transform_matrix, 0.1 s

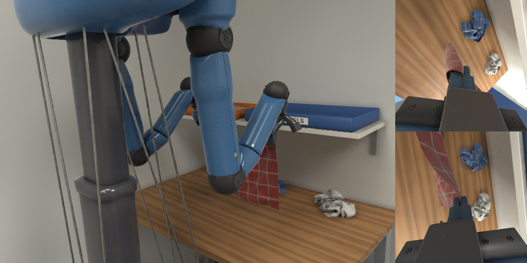R 465 -136 324, 44 38 -82, 88 -1 47, 2. L 465 122 324, 46 -14 -88, 61 -66 43, 5. Camera -565 -805 623, 69 69 -20, 70 -71 -5
right matrix: -0.173 0.881 0.440 0.465 0.927 -0.006 0.376 -0.136 0.334 0.472 -0.816 0.324; gripper: 0.002
left matrix: 0.641 0.614 0.461 0.465 0.735 -0.663 -0.139 0.122 0.221 0.429 -0.876 0.324; gripper: 0.005

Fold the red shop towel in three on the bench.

right matrix: -0.174 0.881 0.441 0.465 0.927 -0.005 0.376 -0.137 0.333 0.474 -0.815 0.324; gripper: 0.000
left matrix: 0.628 0.626 0.463 0.465 0.748 -0.650 -0.136 0.122 0.215 0.432 -0.876 0.324; gripper: 0.000
